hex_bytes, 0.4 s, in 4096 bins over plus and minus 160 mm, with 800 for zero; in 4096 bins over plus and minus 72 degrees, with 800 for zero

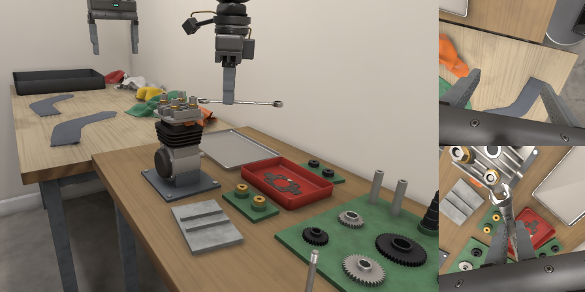R 23 139 616, 0 100 0, 12 0 99, 13. L -270 74 849, 0 100 1, -84 0 -55, 90. Base. Camera 339, 1 37 93, 100 -3 0

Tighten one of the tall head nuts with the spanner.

8B47C98017F58017FBFFF8008008008008008002EF800800800
